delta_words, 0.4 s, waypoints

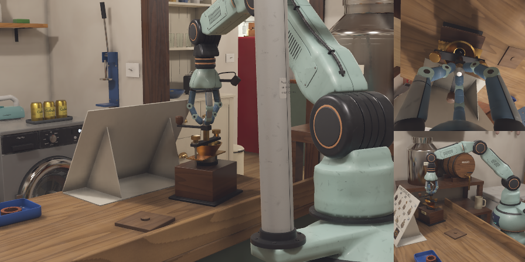R 25 229 1553, 1 100 1, -75 1 -66, 16, tips 0 -17 146, 14 8 146, -13 8 146. Base. Camera 457, 0 17 99, 100 1 0

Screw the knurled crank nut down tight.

R up 1 near 1 cw 50 close 15t500512494i485492492m514491491
